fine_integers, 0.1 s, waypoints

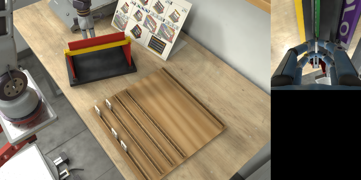R 695 103 104, -4 -10 -99, -32 -94 10, 3, tips 19 -8 147, 18 11 147, -18 6 147, -18 -7 146. Base. Camera 332 -745 900, 36 47 -80, 79 -61 0
69460,10329,10410,29989,-4986,-418,327,1887,-818,14687,1842,1109,14707,-1842,636,14656,-1842,-731,14602,0,0,0

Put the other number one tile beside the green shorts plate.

69448,10327,10389,29974,-4993,-349,461,1887,-943,14630,1842,1177,14650,-1842,736,14556,-1842,-831,14502,-17,0,-1
